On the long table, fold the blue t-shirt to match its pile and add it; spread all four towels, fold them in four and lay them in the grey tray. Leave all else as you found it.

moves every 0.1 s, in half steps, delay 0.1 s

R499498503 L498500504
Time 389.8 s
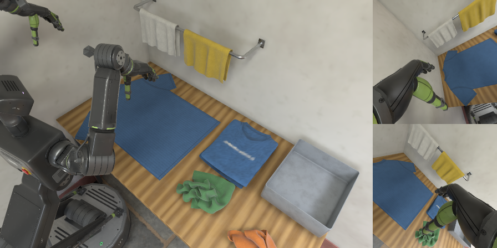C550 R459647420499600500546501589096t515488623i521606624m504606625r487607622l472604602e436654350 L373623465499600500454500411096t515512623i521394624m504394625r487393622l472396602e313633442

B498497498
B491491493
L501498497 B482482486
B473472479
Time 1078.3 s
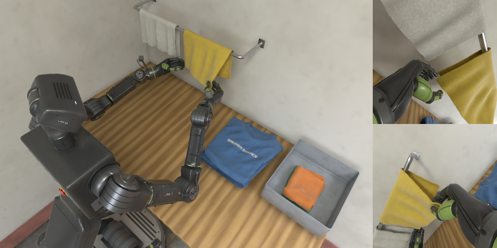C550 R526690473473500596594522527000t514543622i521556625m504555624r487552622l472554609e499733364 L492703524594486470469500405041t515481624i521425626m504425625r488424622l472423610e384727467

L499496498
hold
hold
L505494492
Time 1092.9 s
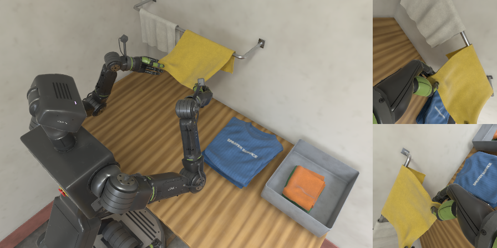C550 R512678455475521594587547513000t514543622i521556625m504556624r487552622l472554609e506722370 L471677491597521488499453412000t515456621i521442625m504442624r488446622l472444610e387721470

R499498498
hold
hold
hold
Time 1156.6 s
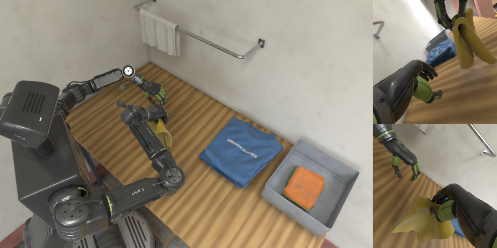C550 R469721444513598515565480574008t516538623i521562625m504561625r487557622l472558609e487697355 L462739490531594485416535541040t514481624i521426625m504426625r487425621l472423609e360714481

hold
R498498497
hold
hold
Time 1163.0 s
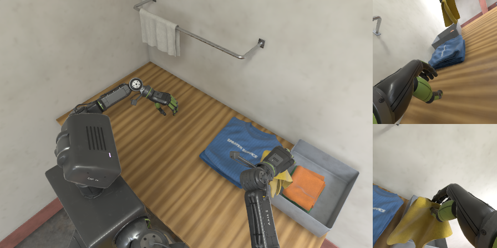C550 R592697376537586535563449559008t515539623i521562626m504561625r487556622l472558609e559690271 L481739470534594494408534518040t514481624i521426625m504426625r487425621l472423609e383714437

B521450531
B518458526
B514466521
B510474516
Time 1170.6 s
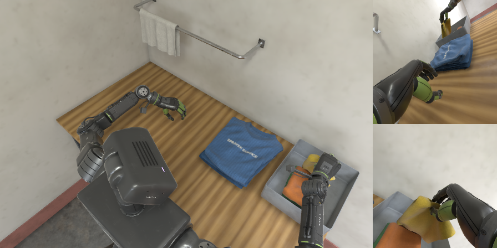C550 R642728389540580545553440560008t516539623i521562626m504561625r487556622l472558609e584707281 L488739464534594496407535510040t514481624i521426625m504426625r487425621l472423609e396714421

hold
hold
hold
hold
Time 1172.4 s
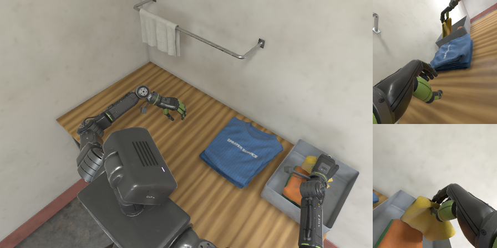C550 R639729388538581544552442562008t516539623i521562626m504561625r487556622l472558609e584707279 L488739464534594496407535510040t514481624i521426625m504426625r487425621l472423609e396714421

R477510486496498505500
R477512484496496505500
R477512484495494503500
R477518484493494504500
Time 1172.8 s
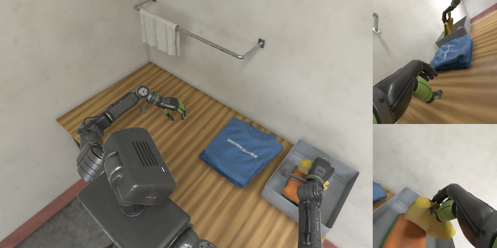C550 R634732385534584543553445565008t516539623i521562626m504561625r487556622l472558609e584706275 L488739464534594496407535510040t514481624i521426625m504426625r487425621l472423609e396714421

R479522483492496505500
R479526483492496505500
R479526483493494504500
R482528483494494506500
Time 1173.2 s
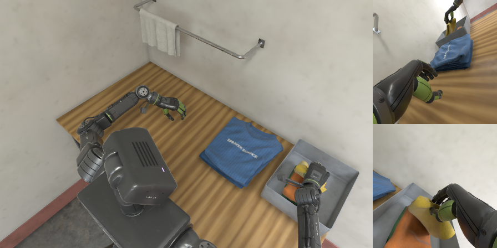C550 R630738382530587539552451570008t516538623i521562625m504560625r487556622l472558609e583705272 L488739464534594496407535510040t514481624i521426625m504426625r487425621l472423609e396714421

R485530484493494507500
R488528486492496505500
R490526488492498505500
R491526489492498505500
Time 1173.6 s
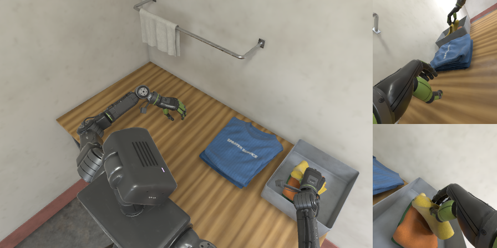C550 R627744379524590535552457574008t516538623i521561625m504560625r487556622l472558609e583705270 L488739464534594496407535510040t514481624i521426625m504426625r487425621l472423609e396714421

R492522491492498505500
R492520491493498504500
R493520493495500503500
R495518492495500503500
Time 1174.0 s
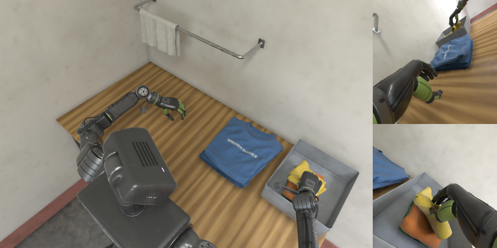C550 R625750377521593530552464577008t516538623i521561625m504560624r487556622l472558609e583705270 L488739464534594496407535510040t514481624i521426625m504426625r487425621l472423609e396714421

R494514494495500503500
R497508495
hold
hold
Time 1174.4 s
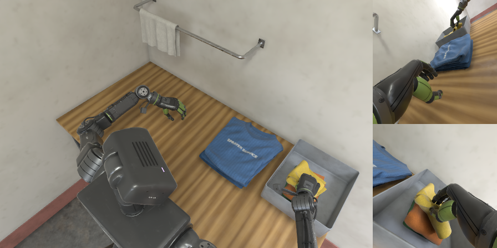C550 R624753376519594528553466578008t516538623i521561625m504560624r487556622l472558609e583705270 L488739464534594496407535510040t514481624i521426625m504426625r487425621l472423609e396714421

hold
R499498498498500501500t500513496m500497499
R499496498497500502500t500505498i500495499m500499500r500503500l500503500
R499496498495500503500t499496501i500501500m500503501r500507500l500507500
R499496498495500503500t499491501i500505500m500506501r500508499l501508500
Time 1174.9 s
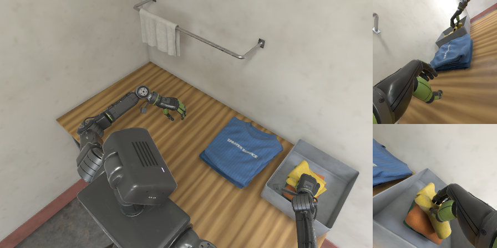C550 R624753376518595526554469579011t516535624i521561625m504560625r487558622l472560609e583705271 L488739464534594496407535510040t514481624i521426625m504426625r487425621l472423609e396714421

R498498497495500503500t499491501i500505500m500506501r500508500l500508500
R498498497495500503500t499492500i500505500m500505500r500506500l500506500
R498496497495500503500t499494500i500504500m500504500r500505500l500505500
R496496498493500504500t500496500i500504500m500504500r500505500l500505500
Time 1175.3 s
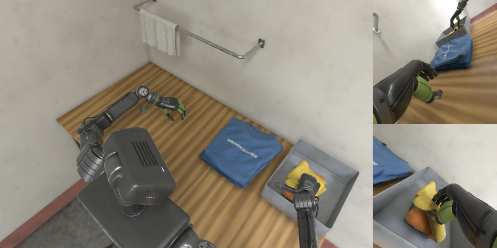C550 R624753375516596523554473580026t515526625i521567625m504567626r487566622l472569609e584704272 L488739464534594496407535510040t514481624i521426625m504426625r487425621l472423609e396714421

R496498498493500504500t500497500i500503500m500504500r500504500l500504500
R496496498493498504500t500496500i500505500m500505500r500505500l500505500e505486508
R498494497492500505500t500496500m500504500r500505500l500504500
R498494494490500507500t500496500i500505500m500504500r500505500l500505500
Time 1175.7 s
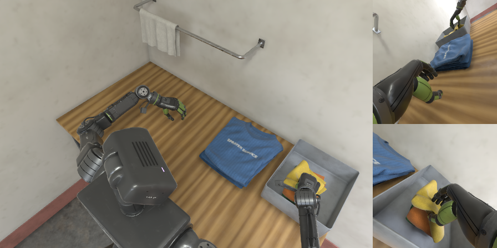C550 R623752375512598518555479581035t515522625i521572625m504572626r487572622l472574609e585701273 L488739464534594496407535510040t514481624i521426625m504426625r487425621l472423609e396714421

R495496496490500507500t500495500i500505500m500505500r500505500l500505500
R495494496492500505500t500495500r500504500l500505500
R494492494490500507500t500494500i500505500m500506500r500505500l500505500
R496488493490500507500i500504500r500504500l500504500
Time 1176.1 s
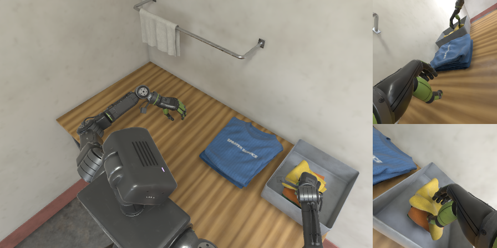C550 R622751374506599509556489582048t515515625i521578625m504578626r487578622l472581609e586700276 L488739464534594496407535510040t514481624i521426625m504426625r487425621l472423609e396714421

R496478493493500504500t500496500i500504500m500504500r500504500l500504500
R498466489495502503500t500497500i500503500m500503500r500504500l500503500
R498452487
R499444484498502501500r500501500
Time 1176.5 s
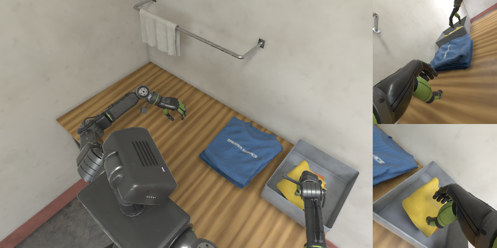C550 R622746372504600505557493582056t515512625i521582625m504582626r487583622l472585609e586697275 L488739464534594496407535510040t514481624i521426625m504426625r487425621l472423609e396714421

R501448483500502500500
R503460479503502498500t500501500i500499500m500499500r500498500l500499500
R506468477507502496500
R509472473507500496500r500498500l500498500
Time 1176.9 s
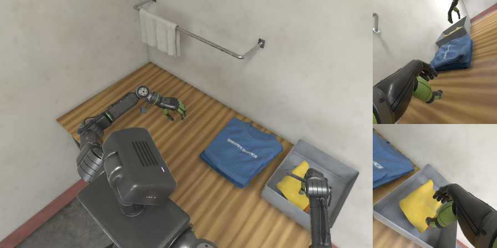C550 R623736368505600508558491581056t515512625i521582625m504582626r487582622l472585610e586693271 L488739464534594496407535510040t514481624i521426625m504426625r487425621l472423609e396714421

R510476472505500497500t501505500i500497500m500498500
R512478471505502497500t501500500i500499500m500499500r500499500l500498500
R514482470505502497500t500505500i500497500m500498500
R514484470505500497500t499500500i500499500r500499500
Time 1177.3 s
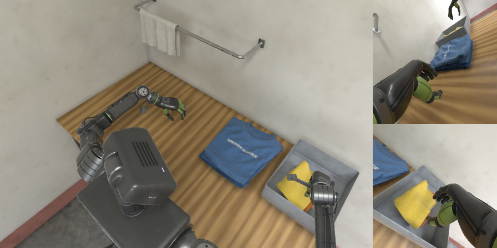C550 R626731362508599511558486580052t515514625i521580625m504581626r487581622l472582610e585691264 L488739464534594496407535510040t514481624i521426625m504426625r487425621l472423609e396714421

R515486471505500497500t499500500r500499500
R513490472505500497500t500499500
R508494483
hold
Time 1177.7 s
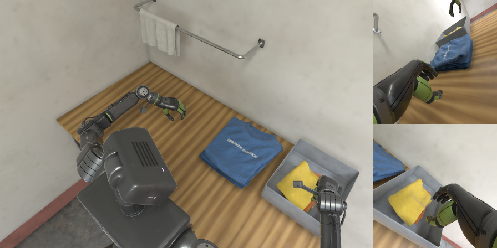C550 R628730357510598514558482580050t515514625i521579625m504580626r487580622l472582610e584690259 L488739464534594496407535510040t514481624i521426625m504426625r487425621l472423609e396714421

hold
hold
R488490508505502504500t500501500i500499500m500499500r500499500l500499500
R478482514511504510500r500498500
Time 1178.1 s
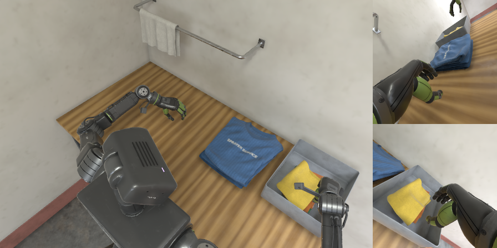C550 R628729357510598515558482580050t515514625i521579625m504580626r487580622l472582610e584690259 L488739464534594496407535510040t514481624i521426625m504426625r487425621l472423609e396714421

R474478519515504512500t500506499i500497499m500498499
R474478519515502512500t500501500i500499500m500499500l500499500
R474478522516502513500t500505500i500497500m500498500r500499500
R472478523517504515500t500499500i500501500m500500501r500498500l500498500
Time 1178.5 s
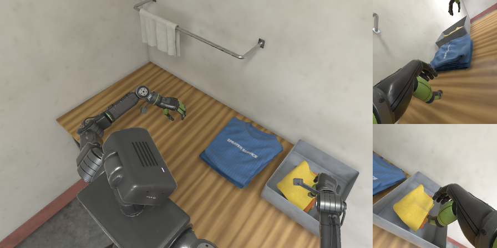C550 R623725362502597525562479576045t515518624i521577625m504578625r487579622l472581610e584690259 L488739464534594496407535510040t514481624i521426625m504426625r487425621l472423609e396714421

R471478526517504515500i500499500m500499500
R470476527517504515500t500500499r500498500l500498500e503500508
R468474531520504516500t501500500m500498499e503500508
R464472533521506517500t500499500m500499499r500498500l500498500e503502508
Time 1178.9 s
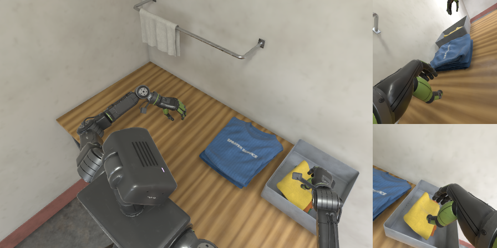C550 R616720370491592539567476570043t515518624i521576625m504577625r487576622l472579610e584690260 L488739464534594496407535510040t514481624i521426625m504426625r487425621l472423609e396714421

R462474537522506519500t500504500i500498500m500498500
R461474540525506520500t500502500i500497500m500497500r500498500l500498500
R459474543526504521500t500508499i500496500m500498500
R457472545526506521500t500501500i500498500m500497500r500498500l500498500
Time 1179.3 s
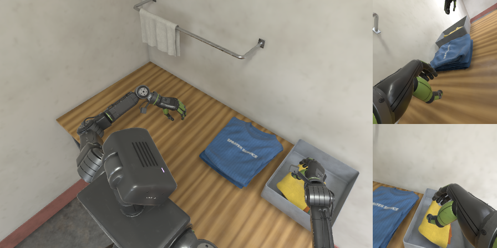C550 R608715378482583553573475563039t515520624i521574625m504575625r487575622l472577609e585693263 L488739464534594496407535510040t514481624i521426625m504426625r487425621l472423609e396714422

R457474547527506523500t500506500i500497500
R455476548527506523500t500499501i500499500m500498500r500498500l500498500
R455478551527506523500t500504500i500497500
R454476554529506522500t500498500i500501500r500498500l501498500
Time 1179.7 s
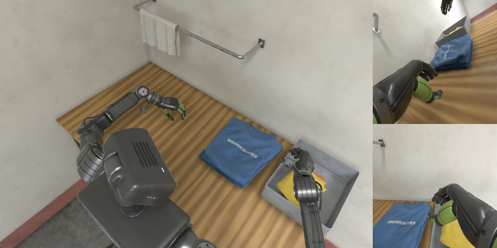C550 R599709390473567569580476555033t515524624i521571625m504572625r488573622l472575609e585699269 L488739464534594496407535510040t514481624i521426625m504426625r487425621l472423609e396714422

R455476556530506524500t500504499i500498500m500499500
R455480556528506525500t500499500i500501500m500501500r500498500l500498500
R458480556527508523500t500504500i500498500m500499500r500499500e483558559
R461482557526508521500t500499501m500497500r500499500l500498500
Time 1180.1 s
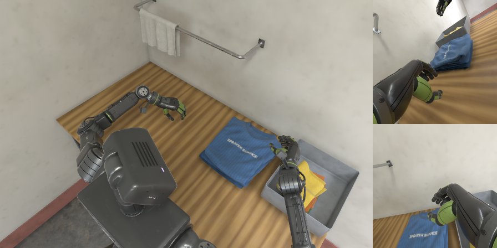C550 R589704403466545582587480546031t515525624i521570625m504572625r488571622l472573610e583710281 L488739464534594496407535510040t514481624i521426625m504426625r487425621l472423609e396714422

R463482557526506521500t500503500i500498500m500499500r500499500
R463484557525506520500t500499500m500497500
R466486554524506518500t500504499i500498500m500499500r500499500
R468488550522506519500t500499500i500501500m500501500r500499500l500499500
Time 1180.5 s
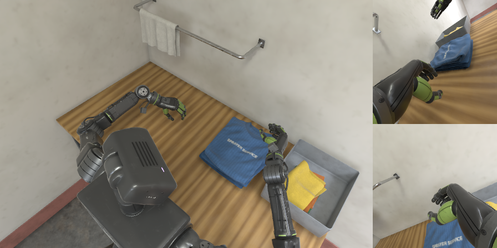C550 R580700419465522591592487538027t515527624i521568625m504569625r488569622l473571610e574724296 L488739464534594496407535510040t514481624i521426625m504426625r487425621l472423609e396714422

R471488547521506517500t500504500i500498500m500500499r500499500
R473490546520506516500t500498500i500501500m500501500r500499500l500499500e448538563
R474492544517504515500t500503500i500498500m500498500e447530558
R475490542517504515500t500498500i500499500m500497501r500499500l500499500e442528557
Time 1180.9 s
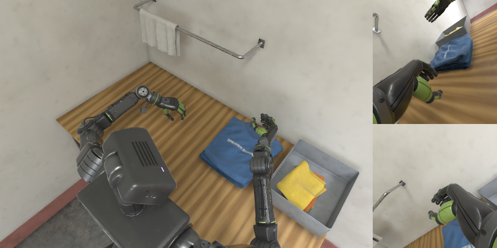C550 R574698428467506594594492533026t515528624i521568625m504570625r488568622l472571610e563733309 L488739464534594496407535510040t514481624i521426625m504426625r487425621l472423609e396714421

R477492539516504513500t500503500m500501500
R479492538515504512500t500499500m500498500r500499500l500499500
R480494535515504512500t500503500i500499500m500499500
R483494533514504510500t500506498i500496499
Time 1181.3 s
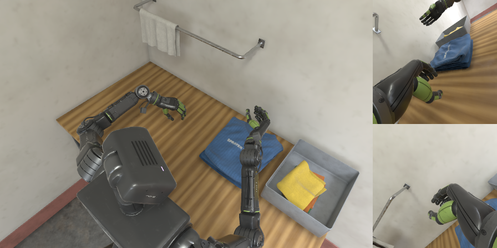C550 R569696438470492595595498530023t515529624i521567625m504568625r488567622l472570610e550737320 L488740464534594496407535510040t514481624i521426625m504426625r487425621l472423609e396714421

R490496518509504506500t500498500i501500500m500499500
Ri500501500
hold
hold
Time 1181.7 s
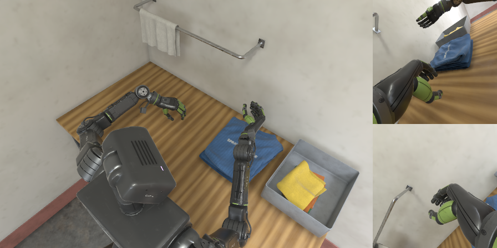C550 R567695442472486595596500528024t515528624i521566625m504567625r488567622l472569610e545738324 L488739464534594496407535510040t514481624i521426625m504426625r487425621l472423609e396714421

hold
hold
Le509516496
Le522536490
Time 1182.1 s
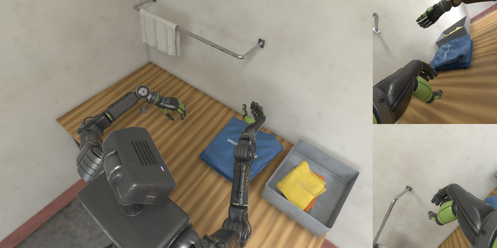C550 R568695442472486595596500528024t515527624i521566625m504567625r488567622l472569610e545738324 L488739464535594496407535510040t514481624i521426625m504426625r487425621l472423609e396715421

Le536550486
Le546554482
Le553552482
Le557548482
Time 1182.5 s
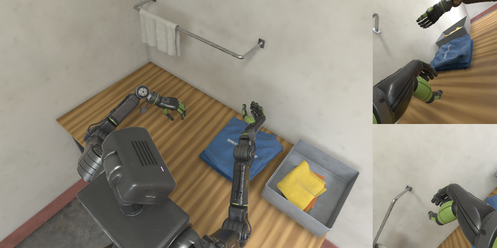C550 R568695442472486595596500528024t515527624i521566625m504567625r488567622l472569610e545738324 L488739464535594496407535510040t514481624i521426625m504426625r487425621l472423609e405726417

Le563544483
Le567540482
Le571534485
Le574526485
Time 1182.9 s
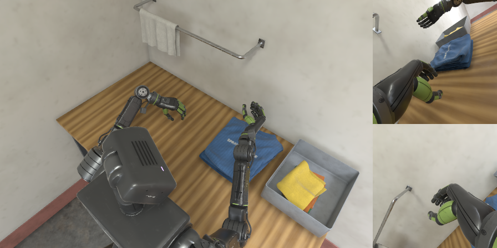C550 R568695442472486595596500528024t515527624i521566625m504567625r488567622l472569610e545739324 L488740464535594496407535510040t514481624i521425625m504426625r487425621l472423609e419735413

L502494496503502501500e577518486
L502496496e556510490
Le527502497
hold
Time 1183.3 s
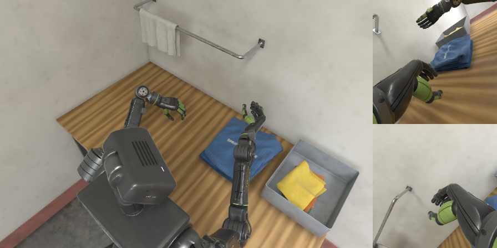C550 R568695442472486595596500528024t515527624i521566625m504567625r488567622l472569610e545739324 L488740464535594497407535511040t514481624i521425625m504426625r487425621l472423609e430738410

hold
hold
L505496497494494499500
L511494498490488495500
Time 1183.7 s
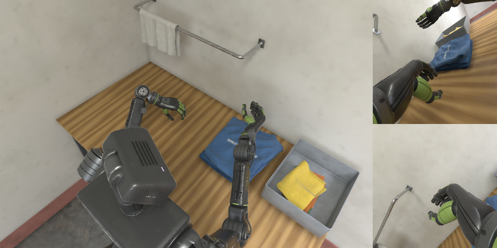C550 R567695442472486595596500528024t515527624i521566625m504567625r488567622l472569610e545739324 L489739464535594496407535509040t514481624i521425625m504426625r487425621l472423609e430738410

L513494498488486493500
L513494498490486495500i500499500m500499500r500499500l500499500
L513494498490486495500
L513492501488486493500t501501500
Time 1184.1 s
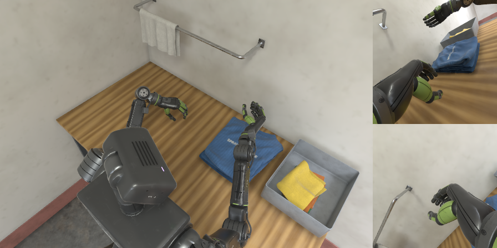C550 R568695442472486595596500528024t515527624i521566625m504567625r488567622l472569610e545739324 L491739464539592492408539497041t514481624i521425625m504425625r487425621l472423609e433740409

L513492501486486493500
L514490500486484493500l500499500
L514490500486482493500t500501500
L514490500486482493500i500499500m500499500r500499500
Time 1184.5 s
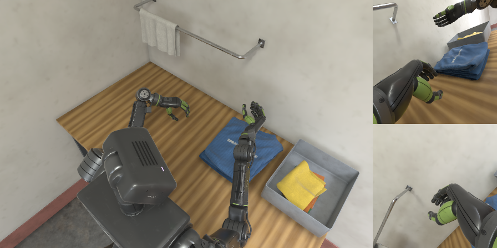C550 R568695442472486595596500528024t515527624i521566625m504567625r488567622l472569610e545739324 L494737465545588488411543482042t515482624i521425625m504425625r487424621l472422609e435741407

L514490500485480491500
L514490500482480490500
L516488502481482489500
L514486503480482487500
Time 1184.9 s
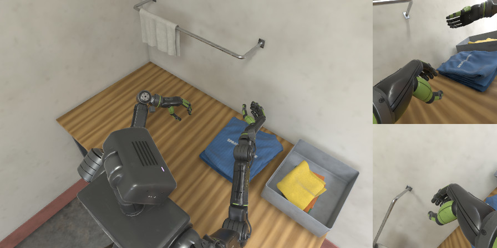C550 R568695442472486595596500528024t515527624i521566625m504567625r488567622l472569610e545739324 L498736466553583483418545464043t515482624i521424625m504424625r487423621l472422609e439742404

L514486503478480485500e511506488
L516486502478480485500e500508488
L514484503477480484500e492508491
L514482503477480484500e492508491
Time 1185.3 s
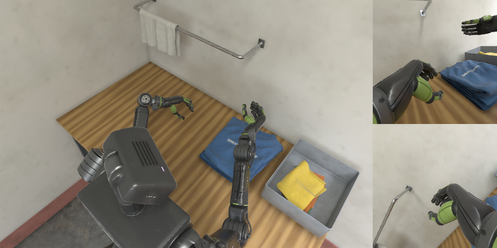C550 R568695442472486595596500528024t515527624i521566625m504567625r488567622l472569610e545739324 L502732467566572479432546443043t515482624i521424625m504424625r487423621l472422609e439744401

L512482504477480484500e501508487
L510482505476480482500e503508486
L507480507475482480500e495508489
L504480507474482479500e490506492
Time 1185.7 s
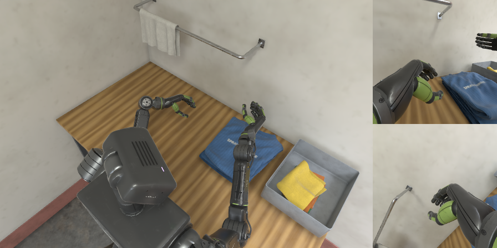C550 R568695442472486595596500528024t515527624i521566625m504567625r488567622l472569610e545739324 L504729468577560478446542428043t515482624i521424625m504424625r487423621l472422609e438746399

L504480507476484478500e489506490
L504480507477484479500e490506492
L503480505477486479500e490506492
L502480503477486479500e487508492
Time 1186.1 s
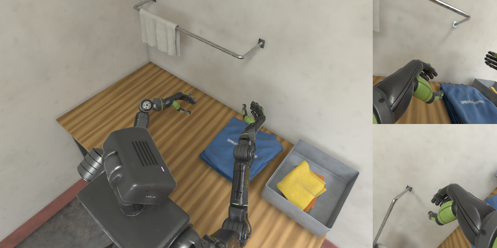C550 R568695442472486595596500528024t515527624i521566625m504567625r488567622l472569610e545739324 L506723471589541478463534413043t515482624i521424625m504424625r487423621l472422609e436747396

L502480503478486481500e489508490
L501480502480486480500t500501500e498508487
L500482500480488480500e500506486
L497482499482490480500e492504491
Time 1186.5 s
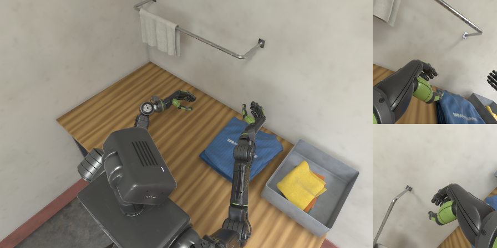C550 R567695442472486595596500528024t515527624i521566625m504567625r488567622l472569610e545738324 L506720472595526482476525406044t515483624i521424625m504424625r487423621l472422609e434749394

L497482502484492479500e485504495
L495484503485494481500l500499500e486504497
L494486502484494482500e498504494
L494484502485494484500e508504490
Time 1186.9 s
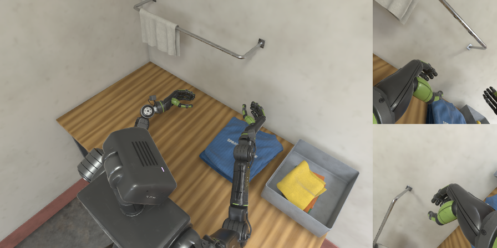C550 R567695442472486595596500528024t515527624i521566625m504567625r488567622l472569610e545739324 L505715473599507486485515402044t515483624i521424625m504424625r487423621l472421609e432750392

L495486503487494484500e500502493
L495486503487494484500i500499500m500499500r501499500e489502498
L494488502488494486500e494502494
L494486502488494486500e506504491
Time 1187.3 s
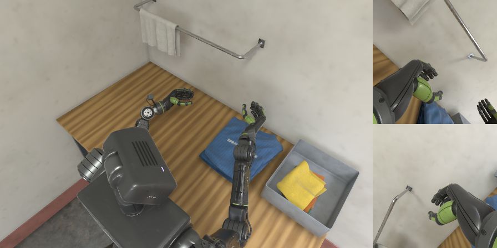C550 R568695442472486595596500528024t515527624i521566625m504567625r488567622l472569610e545739324 L504713475599495490491507401045t515483624i521423625m504423625r488423621l472421609e431751391

L494486502488494486500e507502493
L494488502490494488500e502502496
hold
hold
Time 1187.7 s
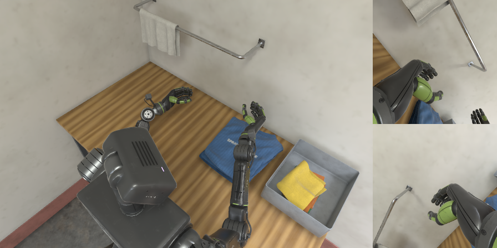C550 R568695442472486595596500528024t515527624i521566625m504567625r488567622l472569610e545739324 L503710476599486495495500400045t515483624i521423625m504423625r488422621l472421609e431751389

L501496497500500500500
hold
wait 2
B500504500
B500511500
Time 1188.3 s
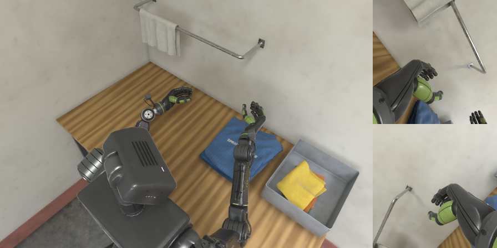C550 R568695442472486595596500528024t515527624i521566625m504567625r488567622l472569610e545739325 L503710476599486495495500400045t515483624i521423625m504423625r488422621l472421609e431751390

B501520500
B501528500
B501535500
B501541500
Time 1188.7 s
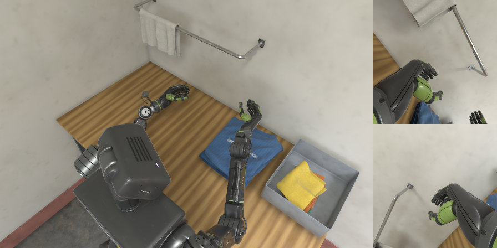C550 R561695448472486595596500528024t515527624i521566625m504567625r488567622l472569610e537738332 L497710482599486495495500400045t515483624i521423625m504423625r488422621l472421609e423751398

L496498498 B501547500
B501551501
B502556501
B502560500
